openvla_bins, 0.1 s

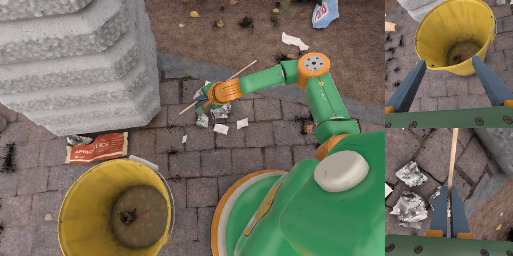R 25 -102 829, -37 1 93, -53 -83 -20, 4. L -147 332 392, -26 -43 86, 96 -2 28, 80. Camera 846, -4 -37 -93

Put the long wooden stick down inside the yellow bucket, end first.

120 130 111 120 124 139 5 128 128 128 128 128 128 255
